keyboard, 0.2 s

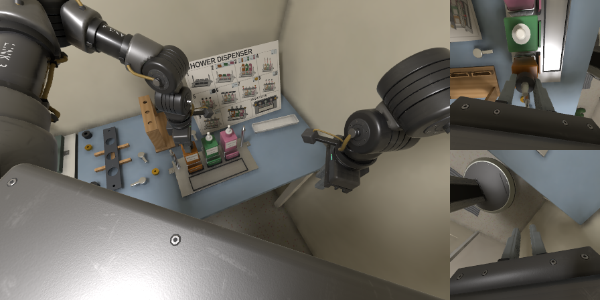R 247 441 181, 0 100 0, 33 0 94, 20. L -130 535 353, 0 100 0, 9 0 -100, 32. Base. Camera 676, 0 85 53, 100 0 0

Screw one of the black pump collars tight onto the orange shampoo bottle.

L> e26 x32
